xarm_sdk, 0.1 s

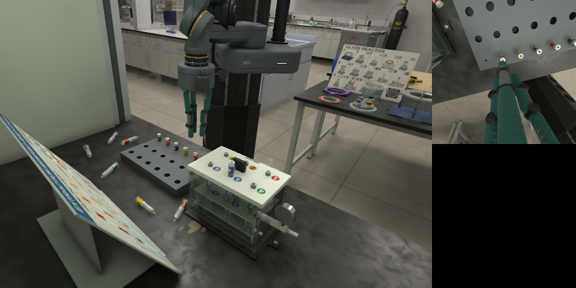R 349 -221 135, 0 0 -100, -36 -93 0, 24. Camera 1062 -300 485, -86 17 -48, 17 98 5
arm.set_servo_cartesian([348.9, -221.2, 134.9, 180.0, -0.3, -21.2])
arm.set_gripper_position(161)

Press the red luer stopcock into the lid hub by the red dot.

arm.set_servo_cartesian([347.6, -221.7, 95.9, 179.8, -0.2, -21.3])
